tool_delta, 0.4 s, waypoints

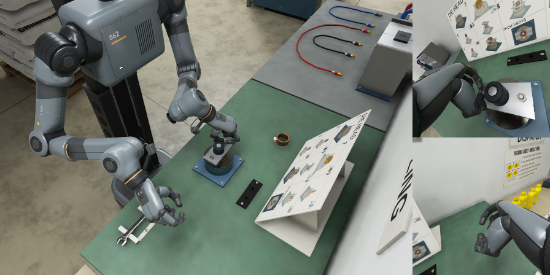R -85 735 371, 71 70 7, 11 -1 -99, 9, tips 17 28 108, 26 64 109, 6 44 75, -13 40 66. L 48 824 689, 2 100 1, -100 2 -3, 0, tips 17 -35 107, 25 -59 108, 6 -43 72, -13 -40 64. Base. Camera 918, -2 76 65, 100 3 0

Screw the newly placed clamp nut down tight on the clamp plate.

R501498501500500500499t500500500i500500500m500501500r500500500 L500495502500501593500t503486493i499512493m500500496r500500497 B500500500
